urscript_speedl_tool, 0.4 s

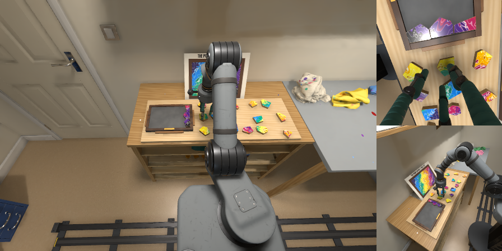R 98 724 598, 0 100 1, -54 0 84, 52. Base. Camera 814, 0 82 58, 100 0 0

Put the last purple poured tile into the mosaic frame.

speedl(in_tool([-0.048, -0.219, 0.017, 0.00, 0.01, -0.88]), a=5)
rq_move(152)
set_base([0.000, 0.000, 0.000])
